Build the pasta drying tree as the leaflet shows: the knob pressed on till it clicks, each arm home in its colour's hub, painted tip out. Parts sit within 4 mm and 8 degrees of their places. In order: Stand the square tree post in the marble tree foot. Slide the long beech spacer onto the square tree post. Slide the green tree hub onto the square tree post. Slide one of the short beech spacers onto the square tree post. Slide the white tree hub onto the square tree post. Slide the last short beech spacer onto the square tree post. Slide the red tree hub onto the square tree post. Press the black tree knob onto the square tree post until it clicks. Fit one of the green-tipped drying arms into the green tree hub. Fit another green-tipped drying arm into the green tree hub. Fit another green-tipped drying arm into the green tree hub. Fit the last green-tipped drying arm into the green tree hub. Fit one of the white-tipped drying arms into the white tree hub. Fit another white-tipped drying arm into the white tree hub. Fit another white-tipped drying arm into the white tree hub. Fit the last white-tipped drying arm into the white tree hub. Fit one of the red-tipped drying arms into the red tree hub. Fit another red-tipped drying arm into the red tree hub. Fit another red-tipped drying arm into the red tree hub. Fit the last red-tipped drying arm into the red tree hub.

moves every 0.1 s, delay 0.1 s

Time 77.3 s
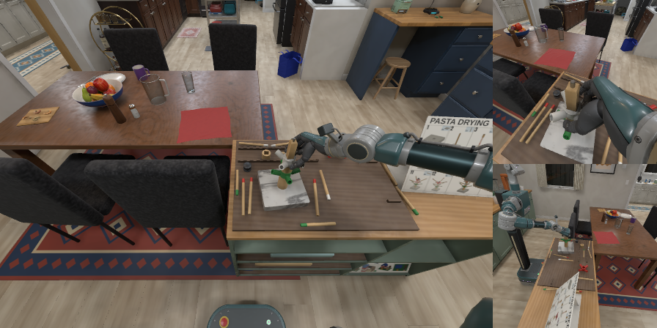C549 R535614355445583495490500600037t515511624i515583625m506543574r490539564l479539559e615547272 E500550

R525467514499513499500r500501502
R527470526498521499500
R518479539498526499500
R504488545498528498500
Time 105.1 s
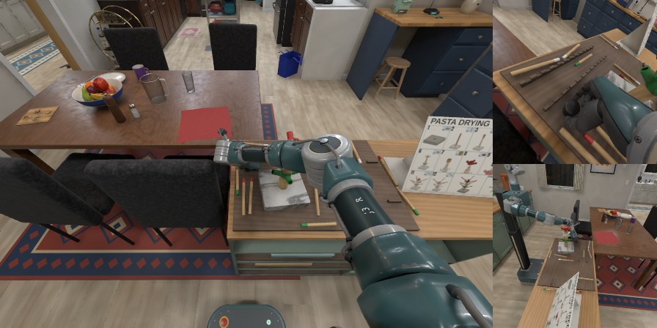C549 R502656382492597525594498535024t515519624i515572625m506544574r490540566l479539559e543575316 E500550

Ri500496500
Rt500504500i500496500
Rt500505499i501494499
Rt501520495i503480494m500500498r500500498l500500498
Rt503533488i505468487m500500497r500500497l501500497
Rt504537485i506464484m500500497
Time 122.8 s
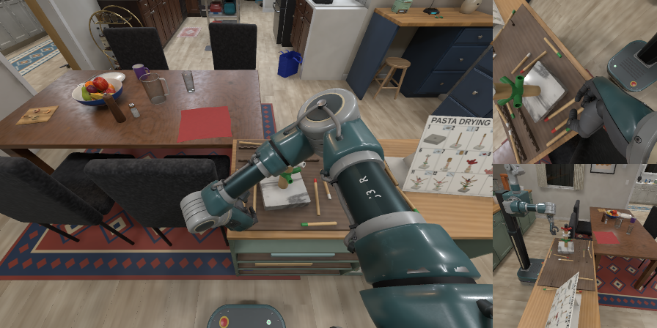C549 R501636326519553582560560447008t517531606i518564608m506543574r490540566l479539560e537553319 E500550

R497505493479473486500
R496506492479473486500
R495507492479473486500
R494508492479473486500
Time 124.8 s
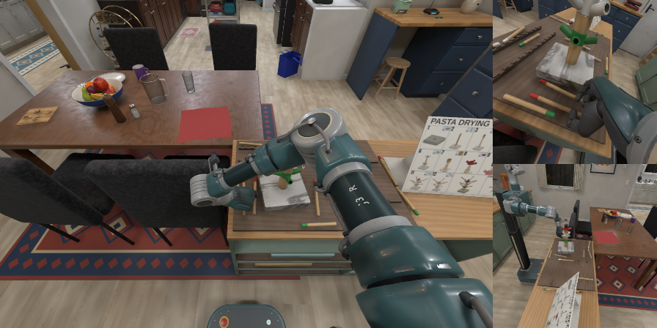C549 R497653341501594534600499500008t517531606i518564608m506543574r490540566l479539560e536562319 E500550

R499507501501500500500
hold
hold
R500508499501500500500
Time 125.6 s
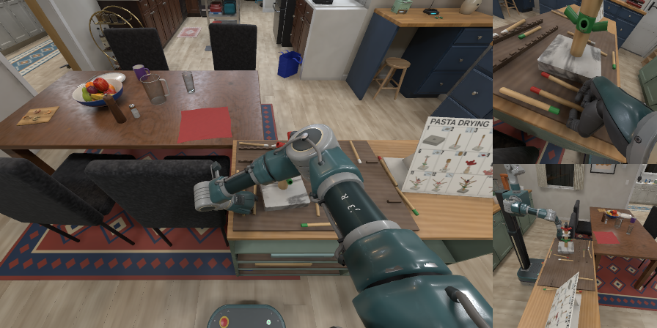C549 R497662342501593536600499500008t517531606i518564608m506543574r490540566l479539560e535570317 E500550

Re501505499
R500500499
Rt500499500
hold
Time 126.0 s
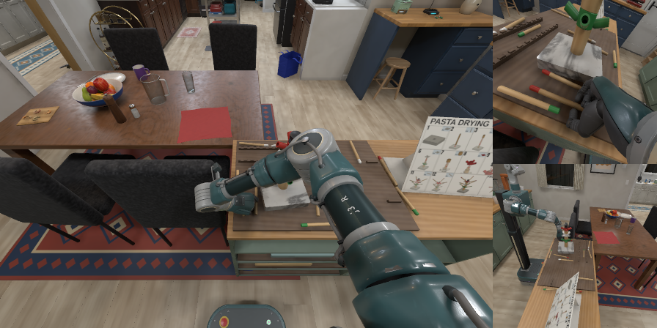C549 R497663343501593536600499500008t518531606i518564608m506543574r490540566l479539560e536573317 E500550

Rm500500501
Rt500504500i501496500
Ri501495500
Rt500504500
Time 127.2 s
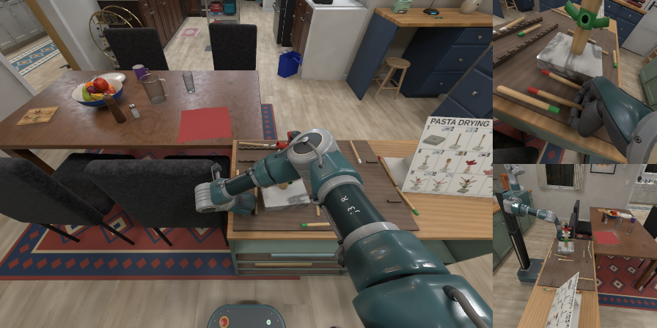C549 R497663342501593536600499500000t518535605i519557607m506543572r490540564l479539557e536573317 E500550

Ri500498500m500500497l500500498
Rm500500497r500500497l500500498
Rm500500497r500500497l500500498
R500495499m500500497r500501498
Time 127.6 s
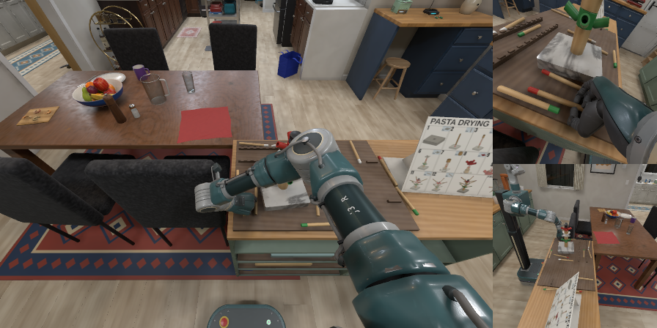C549 R497663342501593536600499500001t518535606i519557608m506543568r490540560l479539555e536573317 E500550

R499489499m500501498l500501499
R500481499503505503500t500503499i500496498r499501499l500501499
R502478497507511508500
R504478495510519514500
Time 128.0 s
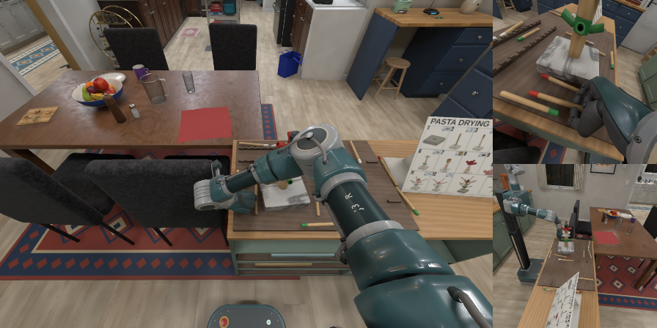C549 R497658342500593538600502496001t518535606i519557608m506544566r490541559l479541553e537570318 E500550

R506482493513524518500
R506485492513527520500
R505487492513528520500
R504489492512529519500
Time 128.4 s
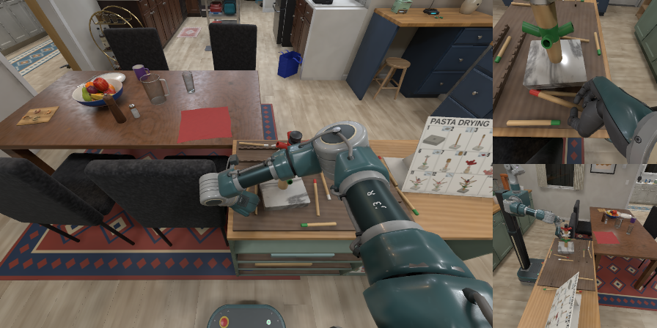C549 R499651340493583555590529468001t518535606i519557608m506544566r490541558l478541553e548568318 E500550

R504490492511529518500
R504490493510530518500e522504495
R503490493510531518500
R502491493509531517500
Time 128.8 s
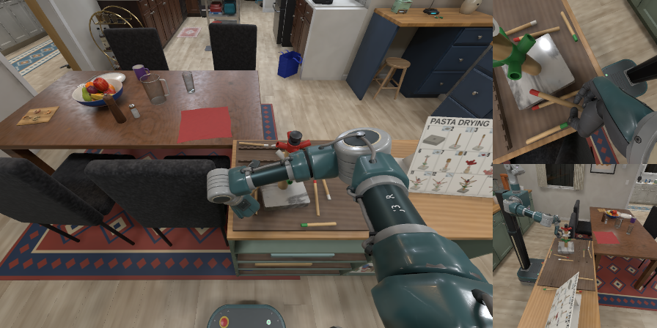C549 R501647338498572569560556443001t518535606i519557608m506544566r490541558l478541553e558570316 E500550

R503492493508531517500
R503492494508532516500
R503492494507532516500
R502492494506532516500
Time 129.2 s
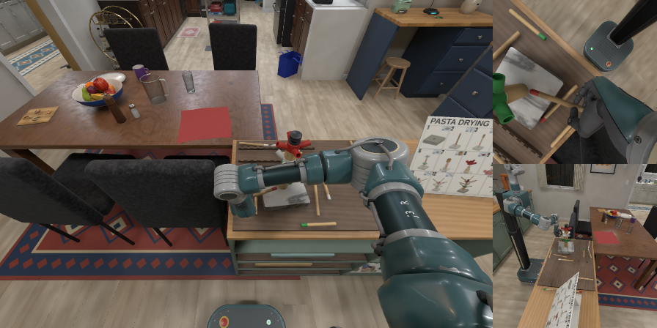C549 R503643336514565575517573434001t518535606i519557608m506544566r490541558l478541553e565574313 E500550

R503492494505532516500
R503493494505533516500
R503493495504533515500
R504494495504533515500
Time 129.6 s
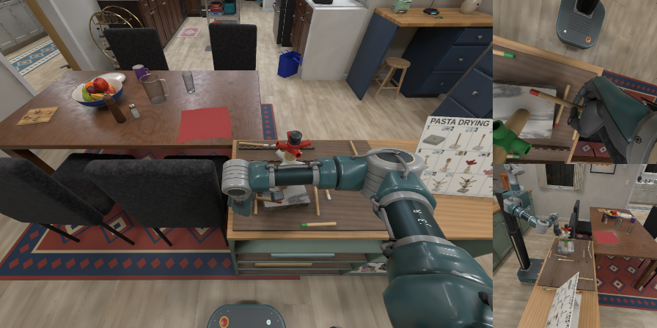C549 R505640334532565569471576442001t518535606i519557608m506544566r490541558l478541553e572578309 E500550

R505495495503533515500
R505496494503533516500
R505497494502533516500
R506498494502533515500
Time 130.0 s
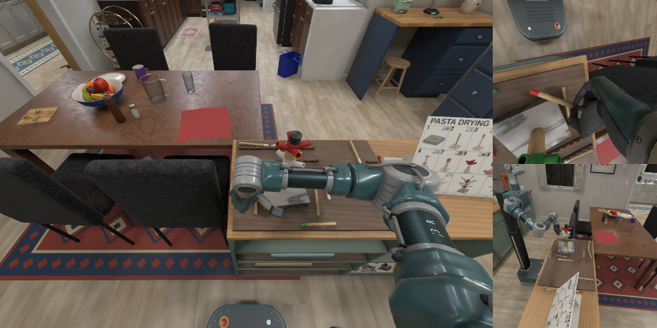C549 R508638331546571554433567468001t518535606i519557608m506544566r490541558l478541553e579582304 E500550

R506500494501533515500
R506501494501533516500
R507502494500533516500e520508481
R507503495500532516500
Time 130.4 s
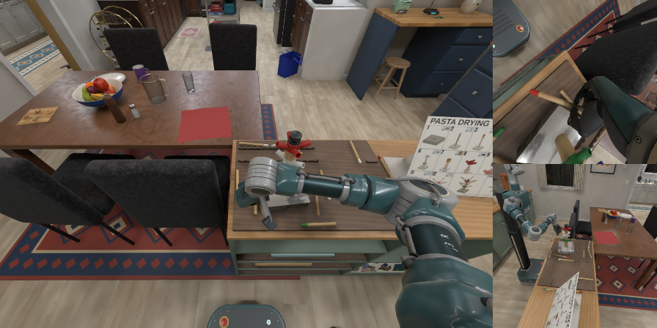C549 R510639328549581533414550505001t518535606i519557608m506544566r490541558l478541553e586587297 E500550

R507504496500532516500
R507506495499532517500
R507506495499532518500
R508507495499532518500
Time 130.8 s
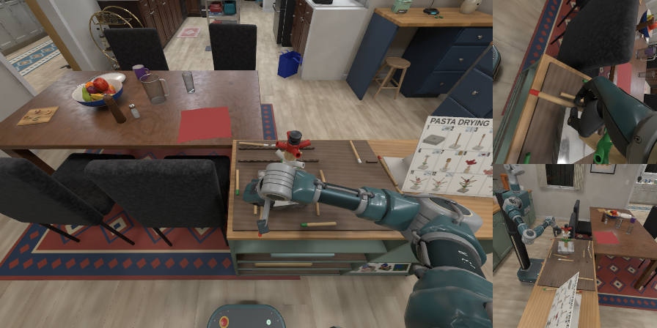C549 R513641326538592512415530544001t518535606i519557608m506544566r490541558l478541553e593591288 E500550

R508508495499532518500
R508508494498531518500
R507509494498530519500
R508510494498530520500
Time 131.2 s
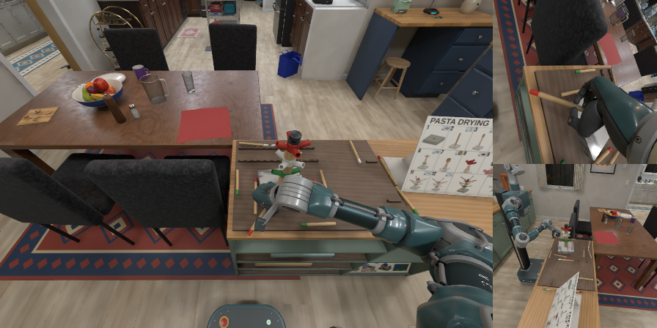C549 R516645324516599498437512577001t518535606i519557608m506544566r490541558l478541553e600595276 E500550

R508512493497530521500
R509513492497529521500
R509515492497528521500
R507519493498524519500e509503469
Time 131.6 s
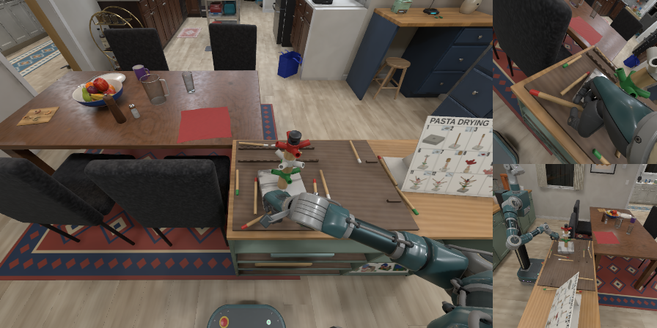C549 R518650321484599494471501596001t518535606i519557608m506544566r490541558l478541553e606598262 E500550

R504523495498518514500
R502519497499511508500
R500509498
hold
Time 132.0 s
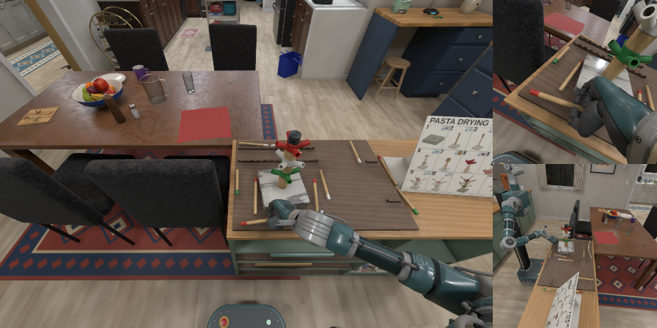C549 R519657320466594498493500600001t518535606i519557608m506544566r490541558l478541553e607600253 E500550

hold
R499500499500500500500
hold
R499502500500500502500
R500508501500501507500
R501514502499501511500
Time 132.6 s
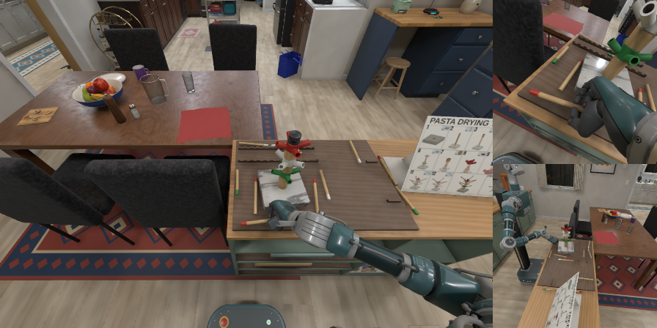C549 R519658320465594498494500600001t518535606i519557608m506544566r490541558l478541553e607601252 E500550

R501514502499501509500
R501510502
R500509502t501504498i501496498m500500499r500501499
Rt501505498l500501499
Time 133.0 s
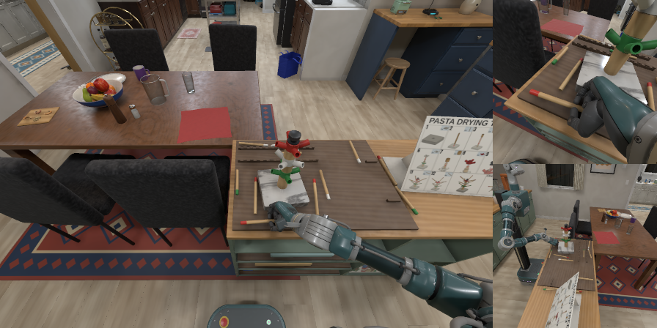C549 R519661322454589499494499600001t518534606i519556608m506544566r490541558l478541553e608601250 E500550

Rt501506497i501495497m500500498r500501498
Rt500507497i501494497r500501498l500501499
Rt500508496i501493496m500501498l500500499
R499504501
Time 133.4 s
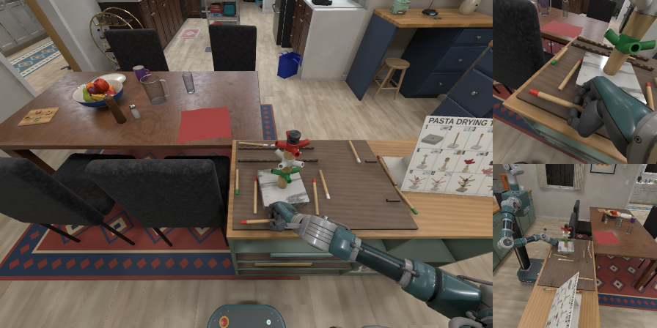C549 R519662322455589500495497600001t518534606i519556608m506544564r490542557l478542552e608601249 E500550

R499499501
R499499498498502499500
R498500493500506498500
R498503492501506498500
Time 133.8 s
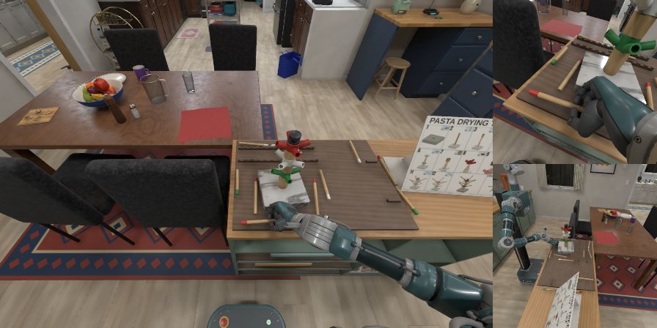C549 R519661321455589500496498600001t518534606i519556608m506545563r490543556l478542551e608601249 E500550

R498504494t501506497i501494496
R499504498t500504498i500497497
R499503499i500497498m500499501r500500501
Rm500499502l501500501
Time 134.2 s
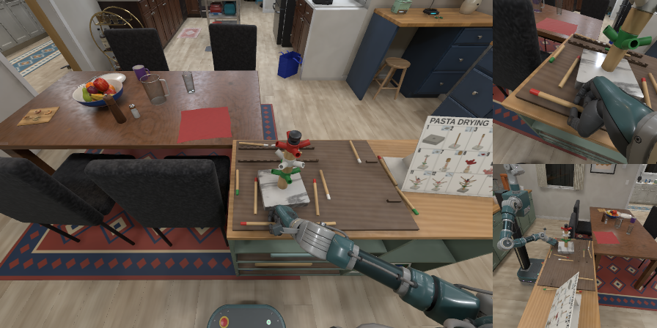C549 R519663319457590503501497600001t518534606i519556608m506545563r490543556l478542551e607604246 E500550

R499500499500500499500t500503499
Ri501496498r500500501
R499500499
hold
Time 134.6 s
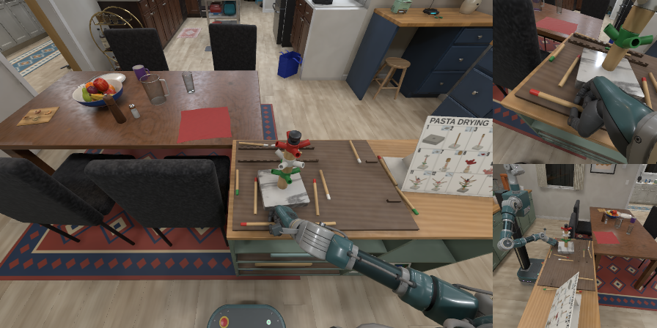C549 R519663319457590503501497600001t518534606i519556608m506544564r490543557l478542552e606604246 E500550

Rt500502499i500498499
Rt500501500i500499500
Rt500499500i500501500
Rt500498500i500502500
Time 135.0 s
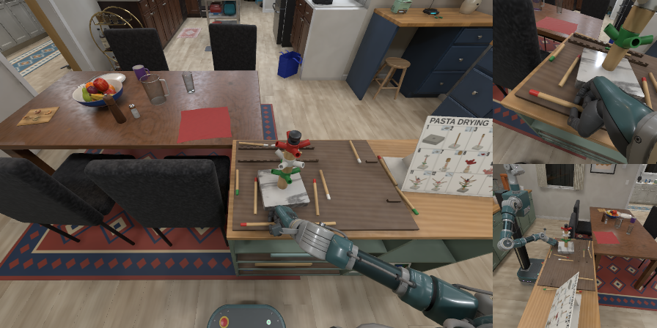C549 R519663319457590503501497600001t518534606i519556608m506544564r490543558l478542552e606604246 E500550

Rt500497500i500503499
Rt500497501i499503500
Rt500494501i499508500m500499503r500500502l500499501
Rt500497500m500499506r500498503l500500503
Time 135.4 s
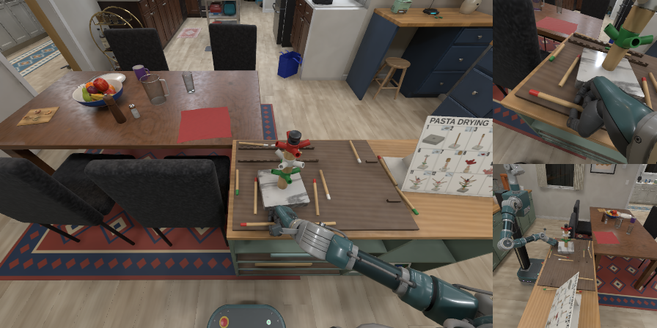C549 R519663319457590503501497600005t518531606i518559608m506544565r490543558l478542552e606604246 E500550

Rm500499507r500499503l500498505
Rm500500506r500497504l500500503
R499495502501499500500
R496482505502497498500i500503500m500501502r500499503l500500502
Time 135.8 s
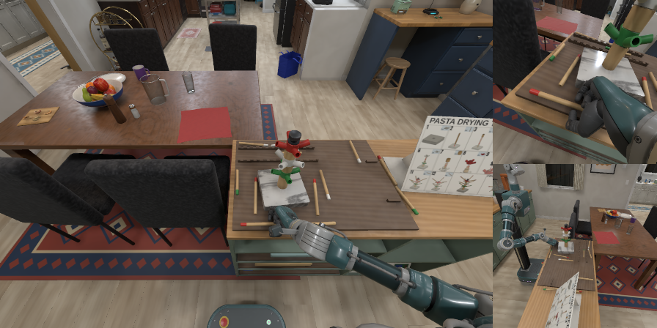C549 R519663319457590503501498600010t518528607i518564608m506543572r490541561l478540556e606604246 E500550

R491472510505492495500r500500502
R483474516509483490500i500501500m500500501
R478483520513476486500i500499500r500500502
R477489521515474485500
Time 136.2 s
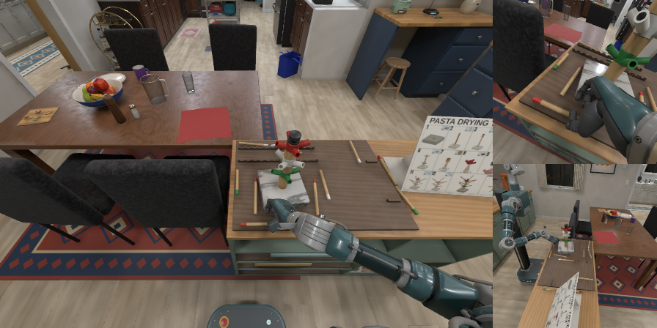C549 R516655323463593504489491599012t518528607i518567608m506544574r490539564l478540558e606602251 E500550

R478493519516473485500r500501501l501499501e492494533
R480495517516473484500
R481495517516473484500
R481496516515473484500
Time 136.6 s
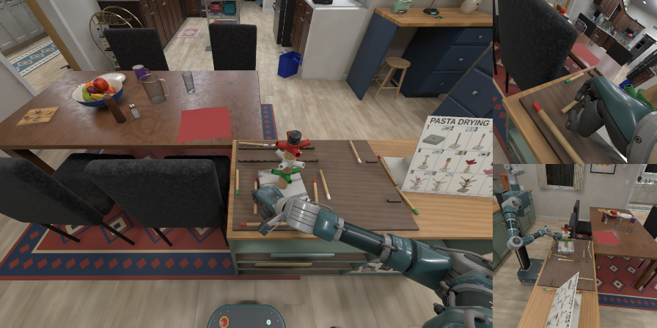C549 R508652331481597514451478584011t518528606i518566608m506543574r490540566l479539559e603601264 E500550

R481497516516473484500
R481497516516473484500
R480497516516473484500
R480497517515473484500
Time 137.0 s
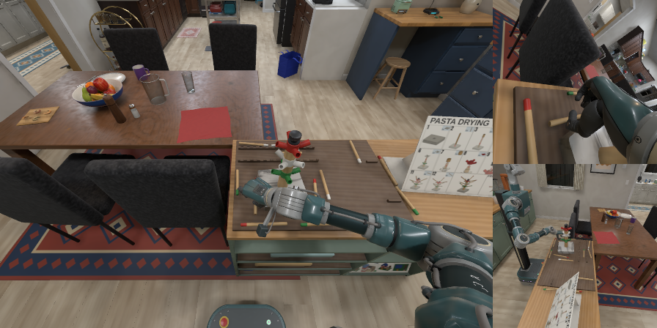C549 R502651339495595531419478554011t518528606i518566608m506543574r490540566l479539559e599597277 E500550

R479498518515472484500
R477499521515473485500e479472539
R478504521514476486500e476475536
R482514516510483490500e478487525
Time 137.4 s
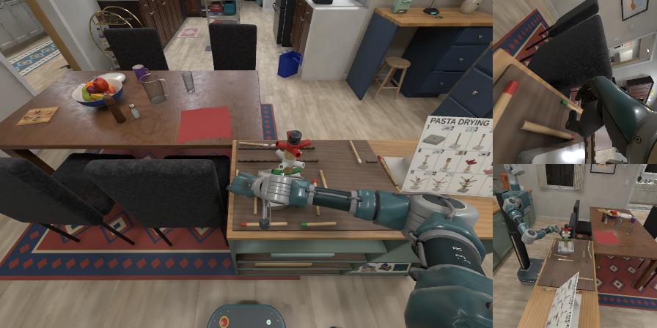C549 R494650347500587549402491516011t518528606i518566608m506543574r490540566l479539559e592588291 E500550

R489521508505490494500e484500512
R495515502502495498500
hold
hold
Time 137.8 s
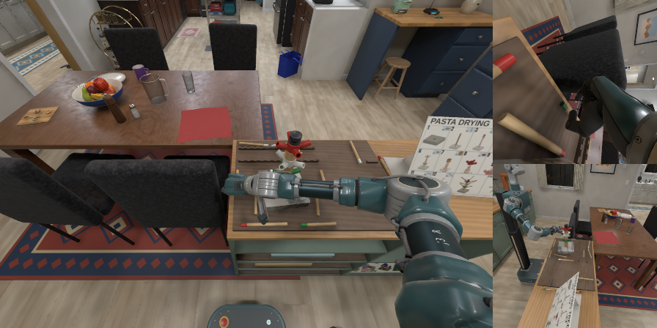C549 R489656352500582557400501498011t518528606i518566608m506543574r490540566l479539559e585586298 E500550

R500508500500500499500
R501515501
R501518501499499499500
R500513500
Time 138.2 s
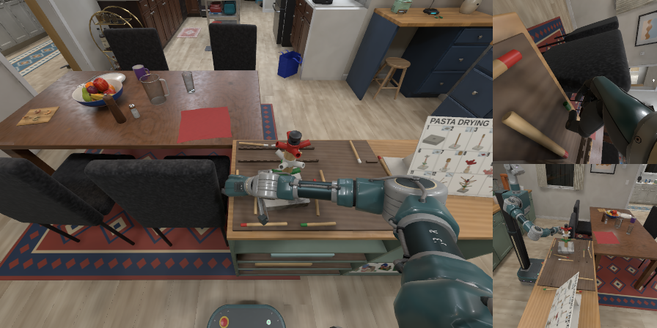C549 R490659353500582557400501498011t518528606i518566608m506543574r490540566l479539559e584587298 E500550

R499507499500500500500
hold
hold
Rt500503500i500497500
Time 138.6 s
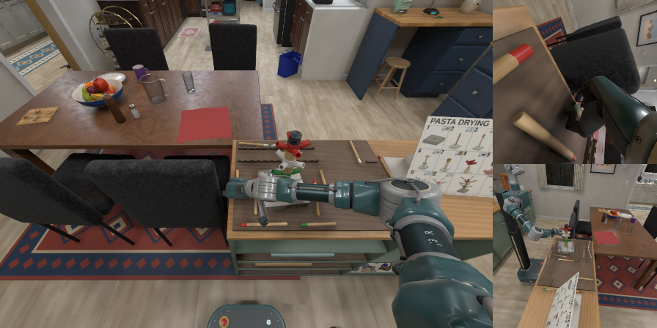C549 R490663353500582557400501497011t517528606i518566608m506543574r490540566l479539559e583589298 E500550

Rt500505500i500495500
hold
Ri500500499
Ri500501500
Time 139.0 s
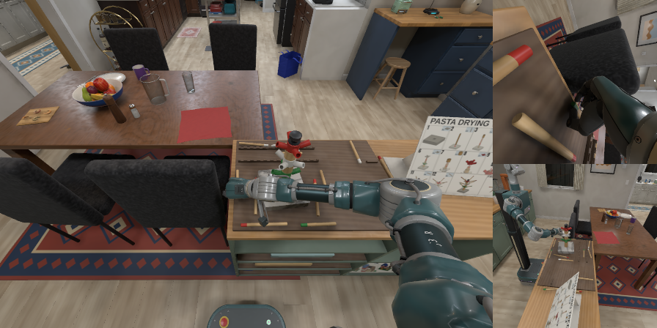C549 R490663353500582557400501497006t517533606i518563608m506543574r490540566l479539559e583589298 E500550

Rt500501500
Rt500502500
Rt500502500
Rt500503500
hold
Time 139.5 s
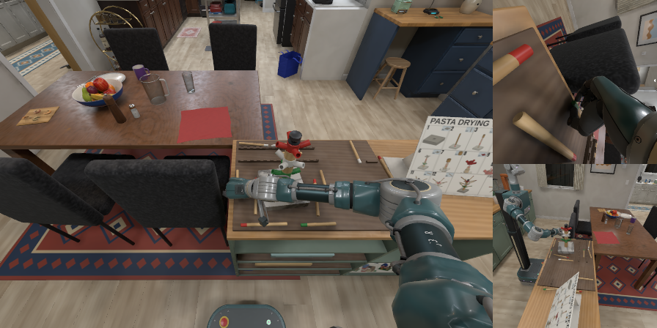C549 R490663353500582557400501497004t517535606i518564608m506543574r490540566l479539559e583589298 E500550

hold
hold
hold
Rt500497500i500499499
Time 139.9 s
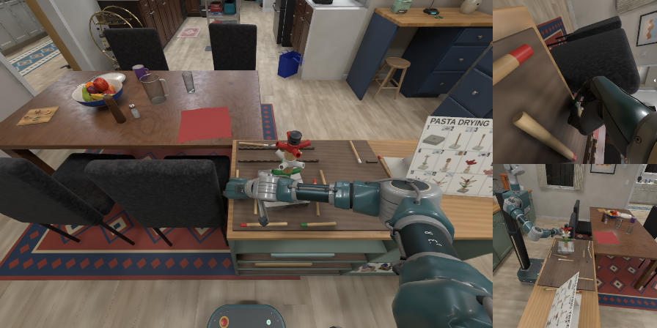C549 R490663353500582557400501497002t517537606i518564608m506543574r490540566l479539559e583589298 E500550

Rt501499499i501496498m500500499
Rt501501498i501495498m500500497r500500497l500500497
Rt501501498
Rt500501499m500500497r500500497l501500497
Rt500501500i501495498m500500497r500500497l501501498
